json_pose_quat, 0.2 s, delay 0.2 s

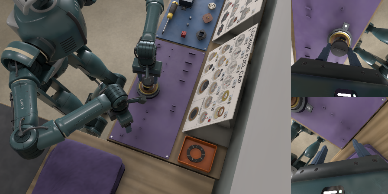R 419 -238 104, 1 1 -100, 77 -64 0, 81. L 439 -22 81, 0 0 -100, -99 -14 0, 53. Base. Camera 696 -619 1182, -19 42 -89, 93 36 -3
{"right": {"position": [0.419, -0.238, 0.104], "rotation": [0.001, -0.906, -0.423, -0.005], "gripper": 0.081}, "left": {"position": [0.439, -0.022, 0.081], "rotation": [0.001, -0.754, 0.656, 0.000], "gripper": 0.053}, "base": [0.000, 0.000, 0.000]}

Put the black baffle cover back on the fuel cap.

{"right": {"position": [0.418, -0.238, 0.104]}, "left": {"position": [0.438, -0.022, 0.075], "rotation": [0.000, -0.754, 0.656, 0.002], "gripper": 0.043}}
